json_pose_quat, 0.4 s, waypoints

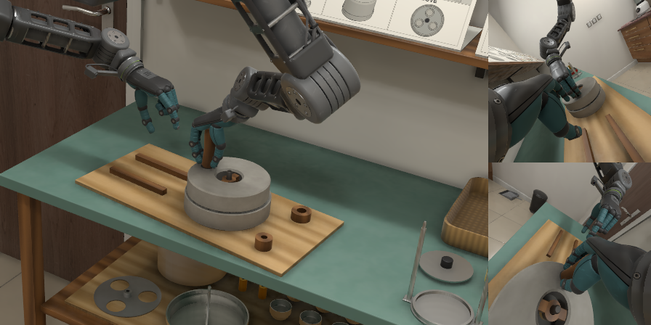R 327 -76 111, 1 -1 -100, 7 100 -1, 21, tips 17 27 124, 24 62 125, 6 63 125, -10 41 61. L 338 62 142, 0 -42 -91, -2 91 -42, 41, tips 15 -9 124, 15 -85 125, 6 -44 74, -10 -40 66. Base. Camera -950 -1010 927, 74 49 -46, 58 -81 8
{"right": {"position": [0.327, -0.076, 0.111], "rotation": [0.006, 0.033, 0.999, -0.004], "gripper": 0.021, "thumb": [0.017, 0.027, 0.124], "index": [0.024, 0.062, 0.125], "middle": [0.006, 0.063, 0.125], "ring": [-0.010, 0.041, 0.061]}, "left": {"position": [0.338, 0.062, 0.142], "rotation": [0.003, 0.008, -0.976, 0.216], "gripper": 0.041, "thumb": [0.015, -0.009, 0.124], "index": [0.015, -0.085, 0.125], "middle": [0.006, -0.044, 0.074], "ring": [-0.010, -0.040, 0.066]}, "base": [0.000, 0.000, 0.000]}

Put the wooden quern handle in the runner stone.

{"right": {"position": [0.327, -0.076, 0.112], "gripper": 0.043, "thumb": [0.016, 0.017, 0.124], "index": [0.024, 0.075, 0.125], "middle": [0.007, 0.076, 0.125], "ring": [-0.010, 0.040, 0.064]}, "left": {"gripper": 0.040, "thumb": [0.015, -0.008, 0.124]}}
